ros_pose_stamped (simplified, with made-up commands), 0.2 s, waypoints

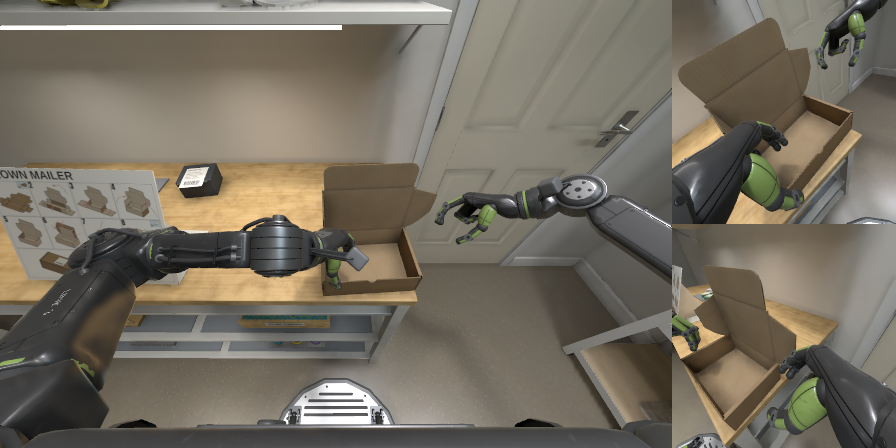R 455 -281 1009, -24 56 -79, 91 41 2, 51, tips 15 14 124, 24 80 125, 6 80 125, -10 40 67, -21 39 60. L 357 -19 996, -6 -24 -97, -95 32 -2, 67, tips 15 -6 125, 24 -88 126, 7 -87 125, -10 -40 66, -21 -39 60. Base. Head 0 48. Camera 101 -2 1423, 67 0 -74, 0 -100 0
right_pose: {position: {x: 0.4552, y: -0.2813, z: 1.0092}, orientation: {x: -0.512, y: -0.796, z: -0.182, w: 0.266}}
right_gripper: {position: 0.0513}
right_thumb: {thumb_x: 0.0147, thumb_y: 0.0137, thumb_z: 0.1239}
right_index: {index_x: 0.0238, index_y: 0.0802, index_z: 0.1251}
right_middle: {middle_x: 0.0059, middle_y: 0.0800, middle_z: 0.1251}
right_ring: {ring_x: -0.0095, ring_y: 0.0402, ring_z: 0.0665}
right_little: {little_x: -0.0208, little_y: 0.0387, little_z: 0.0600}
left_pose: {position: {x: 0.3574, y: -0.0187, z: 0.9964}, orientation: {x: 0.578, y: -0.807, z: 0.080, w: 0.097}}
left_gripper: {position: 0.0670}
left_thumb: {thumb_x: 0.0150, thumb_y: -0.0058, thumb_z: 0.1246}
left_index: {index_x: 0.0236, index_y: -0.0881, index_z: 0.1255}
left_middle: {middle_x: 0.0066, middle_y: -0.0875, middle_z: 0.1252}
left_ring: {ring_x: -0.0096, ring_y: -0.0403, ring_z: 0.0660}
left_little: {little_x: -0.0213, little_y: -0.0388, little_z: 0.0595}
base: {forward: 0.0000, left: 0.0000, turn_left: 0.000}
head: {pan: -0.002, tilt: 0.837}

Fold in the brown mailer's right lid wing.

right_pose: {position: {x: 0.4739, y: -0.2947, z: 1.0121}, orientation: {x: -0.542, y: -0.749, z: -0.227, w: 0.306}}
right_gripper: {position: 0.0512}
right_thumb: {thumb_x: 0.0149, thumb_y: 0.0132, thumb_z: 0.1238}
right_index: {index_x: 0.0238, index_y: 0.0800, index_z: 0.1251}
right_middle: {middle_x: 0.0059, middle_y: 0.0801, middle_z: 0.1251}
right_ring: {ring_x: -0.0096, ring_y: 0.0402, ring_z: 0.0665}
right_little: {little_x: -0.0206, little_y: 0.0386, little_z: 0.0600}
left_pose: {position: {x: 0.3736, y: -0.0345, z: 0.9881}, orientation: {x: 0.548, y: -0.832, z: 0.048, w: 0.071}}
left_gripper: {position: 0.0668}
left_thumb: {thumb_x: 0.0151, thumb_y: -0.0059, thumb_z: 0.1246}
left_index: {index_x: 0.0236, index_y: -0.0884, index_z: 0.1254}
left_middle: {middle_x: 0.0066, middle_y: -0.0877, middle_z: 0.1253}
left_ring: {ring_x: -0.0096, ring_y: -0.0403, ring_z: 0.0662}
left_little: {little_x: -0.0207, little_y: -0.0389, little_z: 0.0589}
